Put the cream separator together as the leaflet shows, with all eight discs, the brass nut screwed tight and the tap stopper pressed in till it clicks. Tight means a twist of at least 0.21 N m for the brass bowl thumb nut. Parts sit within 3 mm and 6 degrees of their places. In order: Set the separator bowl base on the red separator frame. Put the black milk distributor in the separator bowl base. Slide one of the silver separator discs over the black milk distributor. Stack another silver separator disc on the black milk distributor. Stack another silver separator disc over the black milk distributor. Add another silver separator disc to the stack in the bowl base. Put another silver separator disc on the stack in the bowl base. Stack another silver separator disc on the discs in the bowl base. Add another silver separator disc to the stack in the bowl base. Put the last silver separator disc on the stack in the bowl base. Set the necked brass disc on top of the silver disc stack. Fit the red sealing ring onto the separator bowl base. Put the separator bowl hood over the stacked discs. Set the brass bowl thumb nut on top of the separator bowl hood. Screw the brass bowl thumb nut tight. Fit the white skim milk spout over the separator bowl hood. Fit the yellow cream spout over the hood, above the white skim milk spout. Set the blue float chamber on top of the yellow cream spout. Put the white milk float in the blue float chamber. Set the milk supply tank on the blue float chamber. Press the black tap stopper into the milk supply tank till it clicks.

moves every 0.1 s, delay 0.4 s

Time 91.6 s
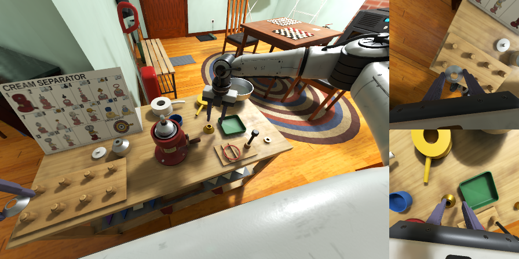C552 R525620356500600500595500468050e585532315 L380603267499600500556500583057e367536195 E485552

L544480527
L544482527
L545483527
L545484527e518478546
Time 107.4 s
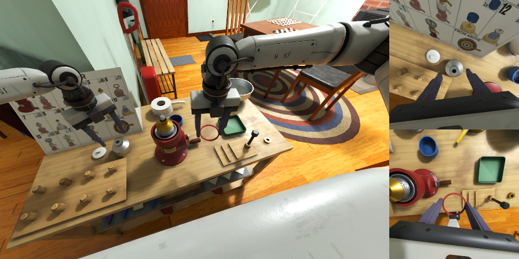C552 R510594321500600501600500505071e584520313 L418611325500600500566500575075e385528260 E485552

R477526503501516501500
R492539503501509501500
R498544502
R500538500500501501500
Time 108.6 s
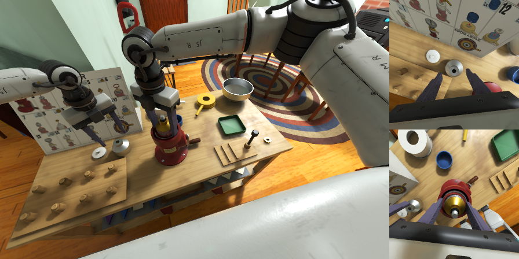C552 R474595324500600500590500456072e548518316 L418611325500600500566500575075e385528260 E485552

hold
R501500500
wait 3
R500499500500501500510
R500499500500501500508
R500500500
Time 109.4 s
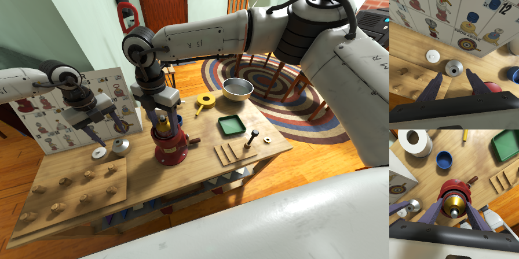C552 R474595323500600500590500456072e548518316 L418611325500600500566500575075e385528260 E485552

hold
hold
hold
hold
hold
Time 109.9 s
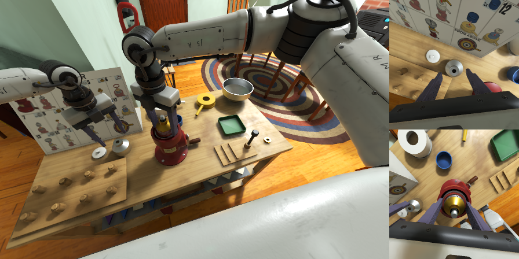C552 R474595323500600500589500455080e548518316 L418611325500600500566500575075e385528260 E485552

R500500500500476500500
R500500500500453500500
R501500500500447500500e502504501
R500500500500447500500
R500500500500446500500
R500500500500450500500
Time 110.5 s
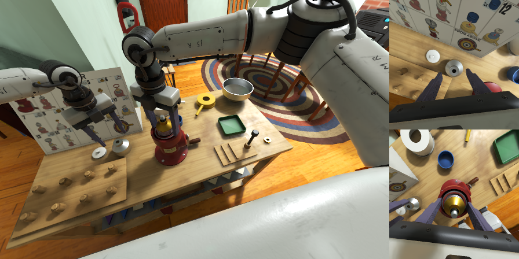C552 R474595323500600500595500469080e548519316 L418611325500600500566500575075e385528260 E485552

R500500500500469500500
hold
hold
R500500500500500500500
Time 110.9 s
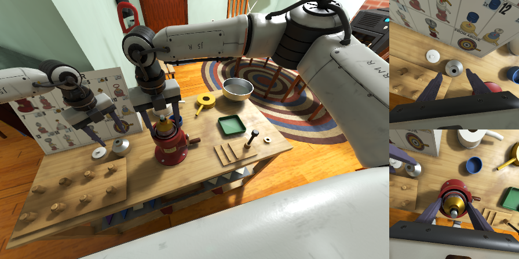C552 R474595323500600500587500549080e549522317 L418611325500600500566500575075e385528260 E485552

hold
hold
R500500500500500500497 L500500500500500500517
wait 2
R500500500500500500497
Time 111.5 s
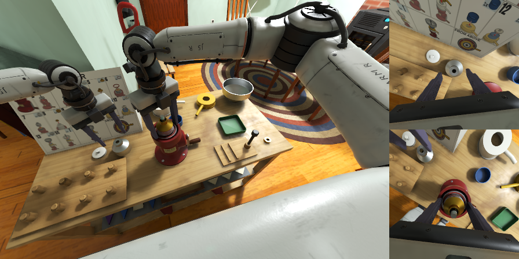C552 R474595323500600500571500571080e549523317 L418611325500600500566500575075e385528260 E485552

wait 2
R500498500 L500502500
R500487500 L500512500
R501473500 L500523499
R504461501500501500500 L500532499
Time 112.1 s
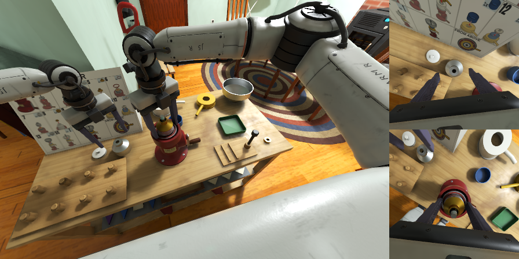C552 R474595323500600500571500571077e549523317 L418611325500600500566500575092e385528260 E485552

R509454501500503500500e508474494 L500535500e502513504
R522457503500505500500 L500531500
R536465504500508500500 L501522500501500500500
R546477505500510500500 L501512500
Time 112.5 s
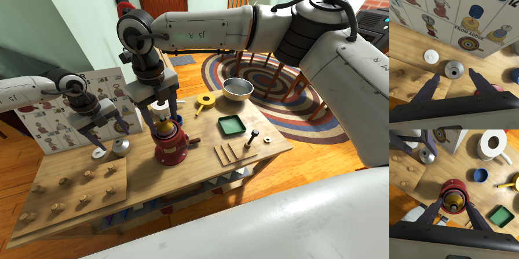C552 R475586323500600500571500571077e549520317 L418618325500600499566500575092e385530261 E485552

R551487506500511499500
R553497506499513499500
R553504506499513500500
R553509506499514500500e548506488
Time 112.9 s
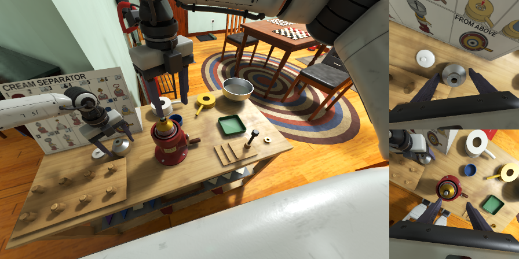C552 R489568325499600501579500562077e564509314 L418630325500600500566500575092e386536263 E485552

R553511506500515499500
R551513506500515499500
R551517506499515499500
R550519506499515499500
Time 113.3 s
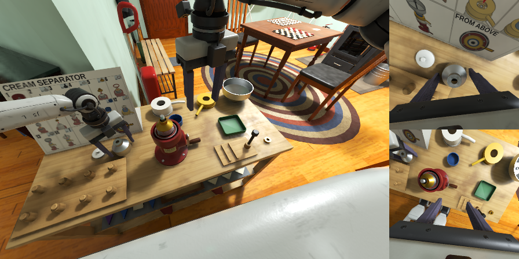C552 R513569328499600500590501545077e586512310 L418630325500600500566500575092e386536262 E485552

R550521506500515499500
R549523505500515499500e534514475
R547524505500515500500
R546526505500515500500
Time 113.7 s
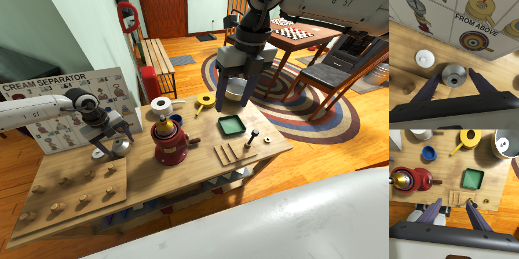C552 R533575330499600500597501525077e601516304 L418630325500600500566500575092e386536262 E485552

R546529505500514499500
R544530506500514499500
R542532505500513499500
R540535505500512499500
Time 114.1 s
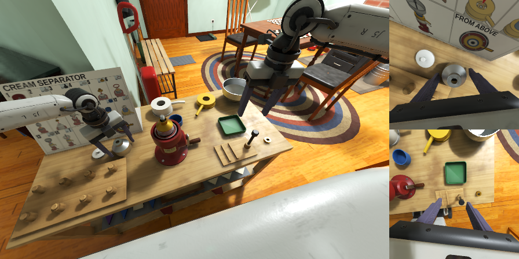C552 R557587333499600500600501499077e619526290 L418630325500600500566500575092e386536263 E485552

R538538505501511500500
R533541504501510500500
R526542503500508499500
R517537502500504499500
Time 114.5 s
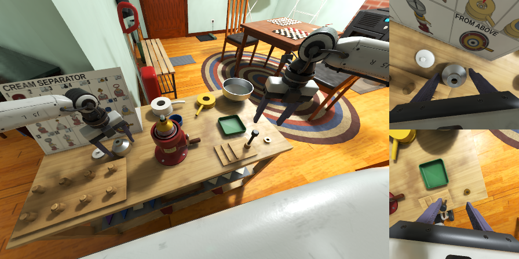C552 R576602335500600500598500479077e627533280 L418630325500600500566500575092e386536263 E485552

R508529501
R503516501501501500500
hold
hold
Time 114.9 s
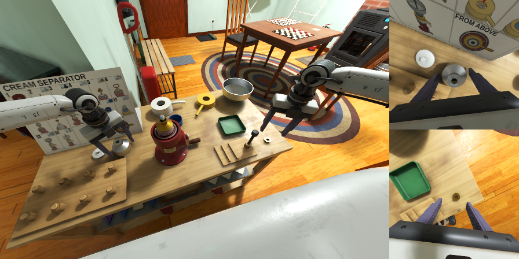C552 R588620336500600499595500468077e629536276 L418630325500600500566500575092e386536262 E485552

hold
hold
L500500500500500500474
hold
hold
